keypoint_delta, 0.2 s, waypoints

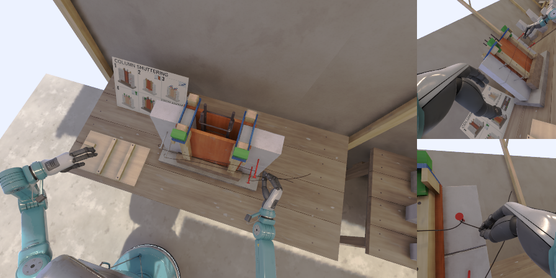R 257 924 193, -24 22 95, 69 -65 32, 0, tips 15 46 123, 23 52 126, 5 45 124. L -448 840 235, 41 82 40, -74 56 -37, 66, tips 15 -6 125, 21 -87 126, 4 -87 126. Base. Camera 1203, 2 93 36, 100 -2 0

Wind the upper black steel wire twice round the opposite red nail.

R506479505511516497504510498t502511495i498490495m499499500 L500500500497503498504498502t500501500i500500500m500500500 B500500500
